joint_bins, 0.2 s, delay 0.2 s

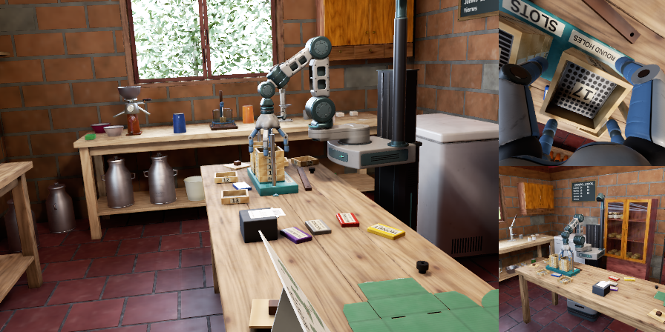R joints 4 5 -7 139 0 48 -71, 463 -48 183, 0 0 -100, 47 89 0, 142, tips 0 -80 158, 80 0 158, 0 80 158, -79 0 158. Torso joints 595. Base. Camera 1103 1839 567, -27 -94 -22, -96 29 -5

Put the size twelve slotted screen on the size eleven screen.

137 129 143 103 128 138 122 231 128 128 128 128 128 128 128 128 128 128 128 128 128 128 128 128
